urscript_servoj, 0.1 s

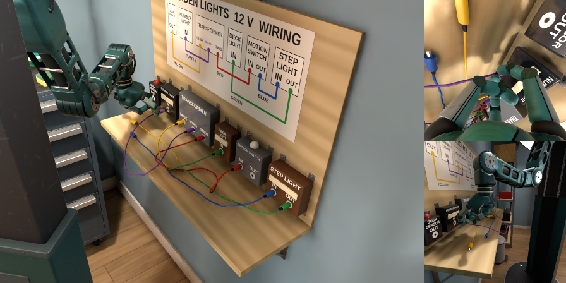R joints 2 16 85 0 -102 54, 526 -89 64, 36 -53 -77, 43 -63 64, 21, tips 0 29 103, 11 7 149, -12 7 149. Torso joints 831. Base. Camera -538 -442 690, 82 11 -56, 15 -99 3
servoj([0.0327, 0.2851, 1.4868, 0.0047, -1.7722, 0.9369])
rq_move(219)
set_thumb([0.000, 0.029, 0.103])
set_index([0.011, 0.007, 0.149])
set_middle([-0.012, 0.007, 0.149])
set_torso([0.831])
set_base([0.000, 0.000, 0.0000])

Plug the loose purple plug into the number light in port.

servoj([0.0378, 0.2921, 1.4764, 0.0048, -1.7686, 0.9296])
rq_move(245)
set_index([-0.001, -0.001, 0.140])
set_middle([0.001, -0.001, 0.140])
set_base([0.000, 0.000, 0.0003])
